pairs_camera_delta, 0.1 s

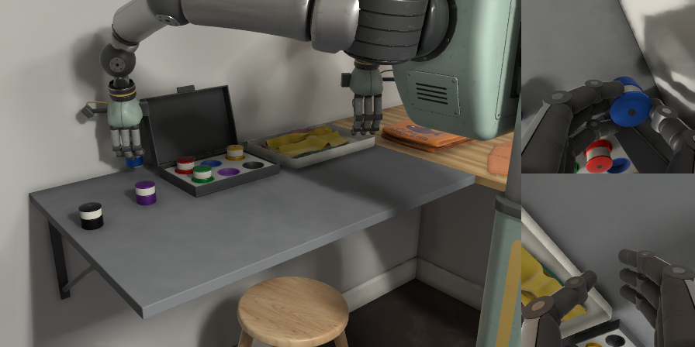R 247 -118 1334, 0 89 46, 11 45 -88, 24, tips 0 -21 145, 23 20 147, 0 20 147, -23 19 147. L -308 -47 1304, 1 86 51, -3 -51 86, 39, tips 0 52 145, 23 6 137, 0 -5 143, -23 7 136. Base. Camera 479, -1 -94 -35

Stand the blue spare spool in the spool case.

R: position x=+0 y=+0 z=+0 grip=+1 thumb thumb_x=+0 thumb_y=+0 thumb_z=+0 index index_x=+0 index_y=+0 index_z=+0 middle middle_x=+0 middle_y=+0 middle_z=+0 ring ring_x=+0 ring_y=+0 ring_z=+0 | L: position x=+4 y=-17 z=-21 rotation rx=-0.6 ry=-2.2 rz=-0.8 grip=-15 thumb thumb_x=+0 thumb_y=-12 thumb_z=+0 index index_x=+0 index_y=+5 index_z=-3 middle middle_x=+0 middle_y=+6 middle_z=-3 ring ring_x=+0 ring_y=+4 ring_z=-3 | base forward=+0 left=+0 turn_left=+0.0
